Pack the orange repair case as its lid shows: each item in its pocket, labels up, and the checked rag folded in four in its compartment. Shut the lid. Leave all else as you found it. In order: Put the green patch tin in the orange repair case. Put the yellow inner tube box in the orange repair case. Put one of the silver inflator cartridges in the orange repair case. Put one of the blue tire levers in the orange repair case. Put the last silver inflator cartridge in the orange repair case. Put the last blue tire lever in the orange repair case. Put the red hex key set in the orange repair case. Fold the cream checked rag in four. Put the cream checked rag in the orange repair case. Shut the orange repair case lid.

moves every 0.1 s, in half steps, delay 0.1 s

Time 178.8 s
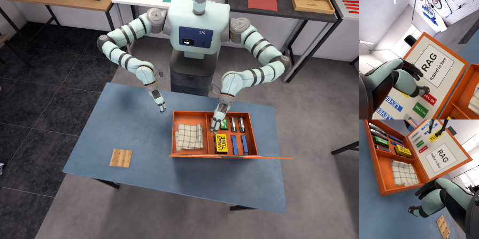C561 R478691369501600498551497414030t512518605i518561606m504561605e410648436 L542663324489592462530539587028t513481605i518440606m503440606e619642396

R426492553502492500500 L530422432469488510500e491490496
R425492550502494500500 L528426428469490510500
R425494550502494500500 L521438427474492509500
R425494550502492500500 L514454427482494507500
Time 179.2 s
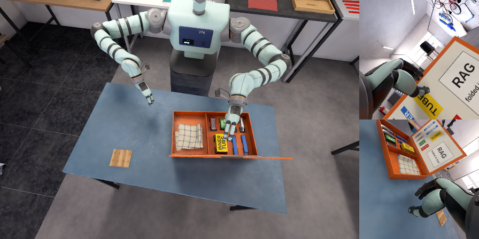C561 R462690380501600498556498417030t512518605i518561606m504561605e400643453 L548646307486581443520559578028t513481605i518440606m503440606e618639396

R427492549502492500500 L508468428489496502500
R427492551502494500500 L505478432
R425492550502494500500 L503488445
R425492550502492500500 L501494462
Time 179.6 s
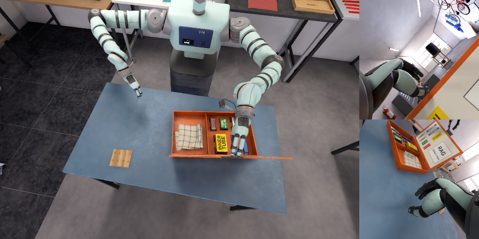C561 R445689391500600499560499420030t512518605i518561606m504561605e395635471 L550640291486577438517564575028t513481605i518440606m503440606e608638392

R427492551502492500500 L500496482
R431494548502494500500 L501498496
R446494538502496500500
R460494529502496500500
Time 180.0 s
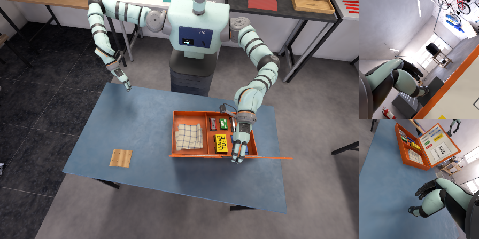C561 R430688401500600500564500423030t512518605i518561606m504561605e396626485 L550640287486577437517564575028t513481605i518440606m503440606e603637391

R478494516 L502498502
hold
hold
hold
hold
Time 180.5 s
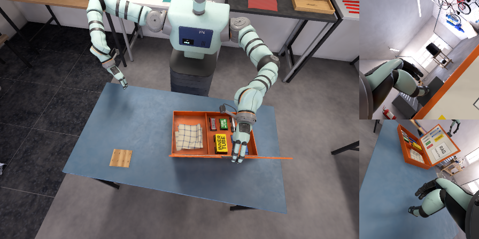C561 R426688404500600500565500424030t512518605i518561606m504561605e397622489 L550640287486577437517564575028t513481605i518440606m503440606e603637391

hold
hold
R504498503 L505498503
hold
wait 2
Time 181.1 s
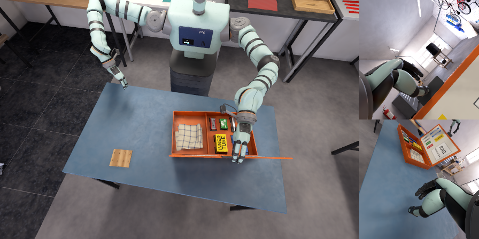C561 R426688404500600501565500424030t512518605i518561606m504561605e397622489 L550640287486577437517564575028t513481605i518440606m503440606e603637391

L504516511500500502500
L503534517
L503538525e524520505
L503530535500504500500
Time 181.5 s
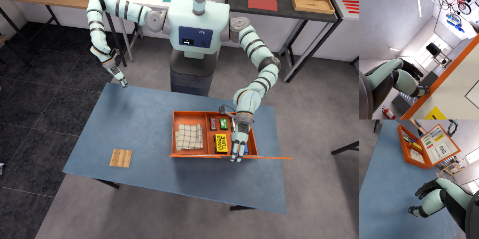C561 R426688404500600501565500424030t512518605i518561606m504561605e397622489 L550645289486576437516564575028t513481605i518440606m503440606e606640391

L505508558500510500500
L506486581500514502500i500501499
L505482599500516500500i500503499
L505486607500518500500
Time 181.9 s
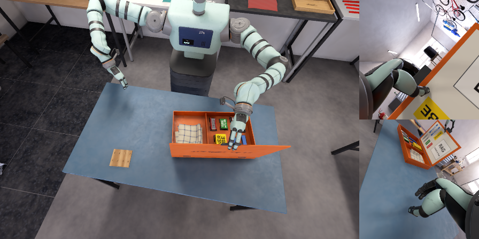C561 R426688404500600501565500424030t512518605i518561606m504561605e397622489 L551646303481576438522565573028t513481605i518440605m503440606e617642395

L505496611502518500500e571490545
R502496500 L505506609502520500500e562488545
L503516607502520500500i500499500e556494546
L503524607500518500500i500499500e552498547
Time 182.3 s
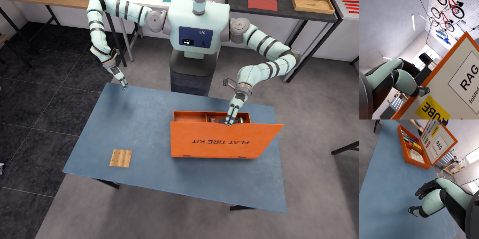C561 R426688404500600501565500424030t512518605i518561606m504561605e397622488 L551646327473575440531566569028t513481605i518441605m503440606e633640405

L504534605500518500500
L503542600502520502500
L504552595502520500500
L505562589500518500500
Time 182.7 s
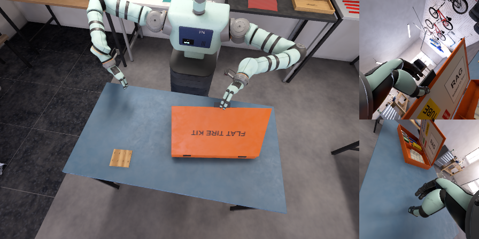C561 R426688404500600501565500424030t512518605i518561606m504561605e397622488 L551655349465575444540566563029t513481605i518440605m503440606e644641416

L503572580500518500500t500499499
L502580572502518500500
L502588562502518500500
L502592551500518502500e516554532
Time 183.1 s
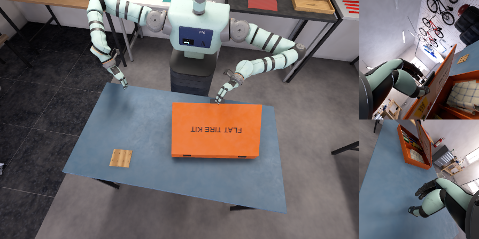C561 R426688404500600501565500424030t512518605i518561606m504561605e397622488 L552672366458575449548566558029t513481604i518440605m503440606e651647425

L504596544500518502500e510562533
L503598535500518500500
L504588523500516500500
L503576515500514500500t499499500
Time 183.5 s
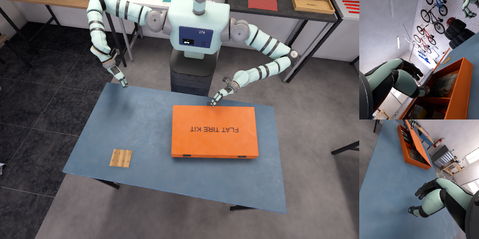C561 R426688404500600500565500424030t512518605i518561606m504561605e397622488 L552693375451574454554567550028t514481604i518440605m503440606e653661433

L502560509500510500500
L501546504500508500500t498499500
L502530502
L502520500500502500500t497498500
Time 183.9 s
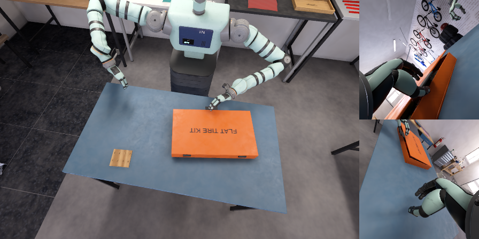C561 R426688404500600501565500424030t512518605i518561606m504561605e397623488 L552706377447574458558567546029t514482604i518440605m503440606e652674439

L502516498500502500500
L502514498500504500500
L502508498
Lt497498500
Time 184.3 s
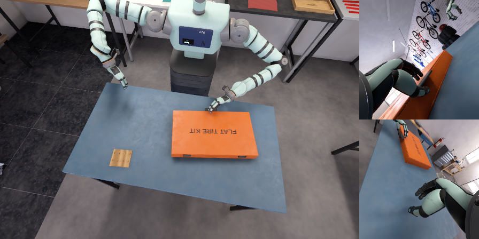C561 R426688404500600500565500424030t512518605i518561606m504561605e397623488 L552710377446574459558567545028t512481605i518440605m503440606e651678441

hold
Lt499499500
L502496502
L501494516
L499490535
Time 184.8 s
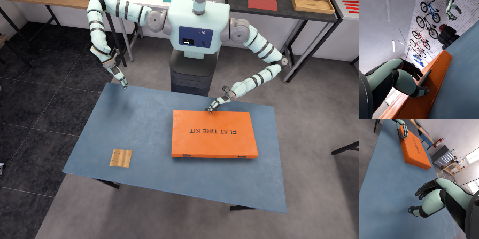C561 R426688404500600501565500424030t512518605i518561606m504561605e397623488 L552710377446574459558567545028t511481605i518440605m503440606e651678441

L500472543t501500500
L502452543
L500438531
L500434518500500500500t501501500e514434480
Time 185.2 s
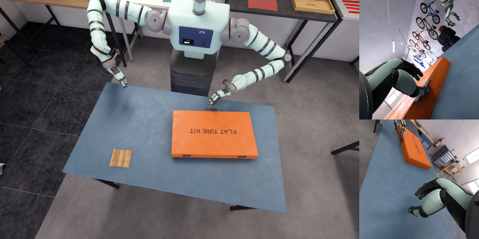C561 R426688404500600500565500424030t512518605i518561606m504561605e397623488 L552703386446574459559567545027t512480605i518440605m503440606e654673444

L500444510e510444482
L499460506
L499478504
hold
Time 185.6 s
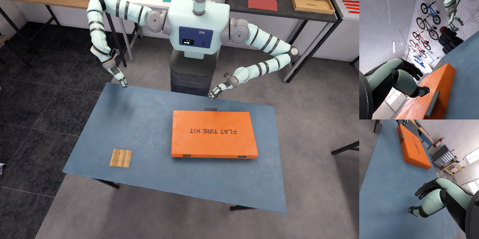C561 R426688403500600501565500424030t512518605i518561606m504561605e397623488 L551693388447574459559567545028t513481605i518440605m503440606e657662441

hold
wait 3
L500498500
hold
hold
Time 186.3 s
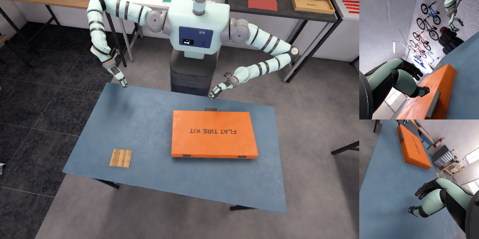C561 R426688404500600501565500424030t512518605i518561606m504561605e397623488 L551692387447574459559567545028t513481605i518440605m503440606e657662440

hold
hold
hold
hold
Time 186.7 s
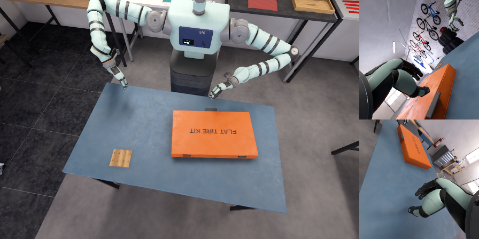C561 R426688404500600501565500424030t512518605i518561606m504561605e397623488 L551692387446574459559567545028t513481605i518440605m503440606e657662440

hold
hold
hold
